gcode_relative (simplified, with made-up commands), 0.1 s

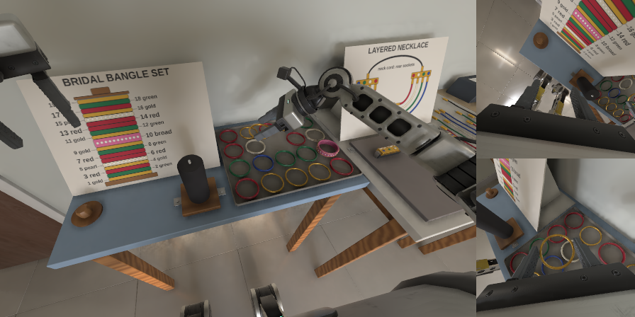R 508 -162 122, 30 64 -71, 91 -42 0, 67. L 373 217 289, 0 0 -100, 49 -87 1, 60. Base. Head -11 48. Camera 117 -16 452, 65 -13 -75, -20 -98 0

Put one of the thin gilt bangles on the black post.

T1 G91 G1 X-10.8 Y19.7 Z9.1 A0.0 B0.0 C1.6 S62.0
T2 G91 G1 X-2.5 Y21.9 Z-8.4 A-0.2 B0.0 C3.1 S59.7
